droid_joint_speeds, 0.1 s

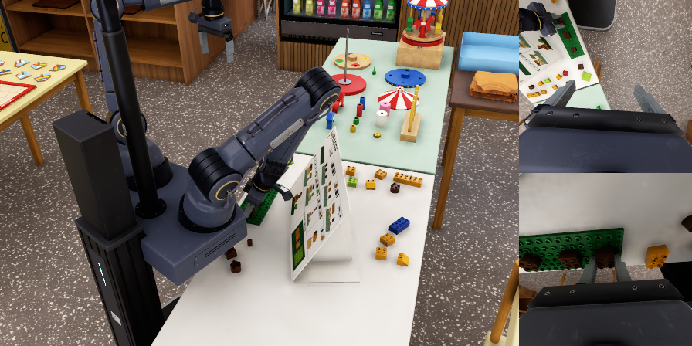R joints 10 54 8 131 -50 6 -67, 270 -89 30, -16 38 -91, -92 -40 -1, 31. L joints -20 13 4 82 -19 94 24, 415 162 456, 0 0 -100, 0 100 0, 110. Torso joints 550. Base. Camera -621 -1061 1118, 57 58 -58, 69 -72 -5

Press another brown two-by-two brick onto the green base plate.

[0.06, -0.10, 0.10, 0.03, 0.03, 0.10, -0.01, 0.81, 0.00, -0.01, 0.00, 0.01, 0.00, 0.00, 0.00, 0.00, 0.000, 0.000, 0.000, 0.00]
